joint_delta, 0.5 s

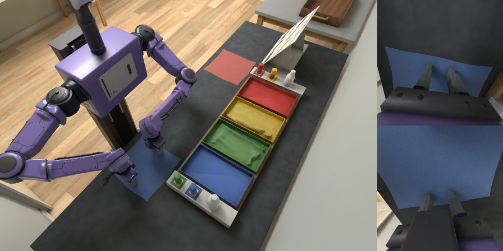R joints 88 80 73 130 -76 -90 -10, 371 -292 816, 0 0 -100, 100 -3 0, 40. L joints 63 2 98 93 22 120 134, 376 -102 817, 0 0 -100, 100 -3 0, 38. Torso joints 709. Base. Camera 821 -437 1800, -33 45 -83, 83 56 -3

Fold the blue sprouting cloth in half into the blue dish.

R497498497498492507498500 L494499498496497494501500 B500500500
